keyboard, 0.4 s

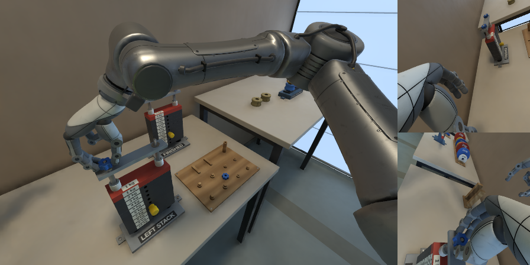R -200 264 261, 1 100 1, -97 1 -23, 20, tips 16 33 134, 27 69 135, 7 69 135, -11 47 60. L -500 199 305, 1 100 -1, -24 0 -97, 62, tips 12 -12 134, 26 -90 135, 7 -90 135, -11 -43 71. Base. Head -11 36. Camera 571, 0 59 81, 100 0 0

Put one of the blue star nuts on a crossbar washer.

R> f1 s2 e43 x15 L> x1
